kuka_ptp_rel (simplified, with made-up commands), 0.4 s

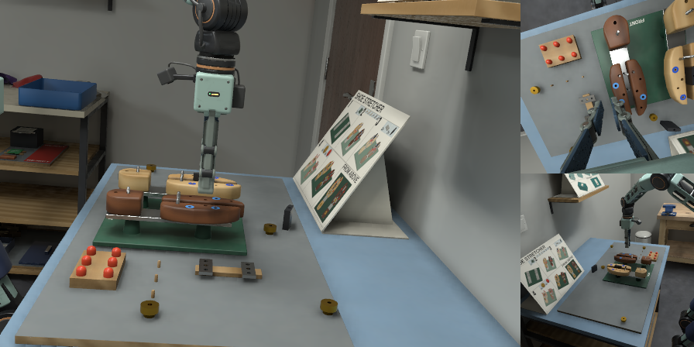R joints -6 51 -42 87 38 57 133, 553 -203 952, 0 0 -100, 0 100 0, 20. Torso joints 413. Base. Camera 543 -1206 1229, 10 96 -25, 99 -7 10

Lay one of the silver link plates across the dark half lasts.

PTP_REL {A1 -0.08, A2 -0.03, A3 -0.02, A4 0.06, A5 -0.02, A6 -0.03, A7 0.05}
SET_base({forward 0.0, left -39.4, turn_left -0.06})
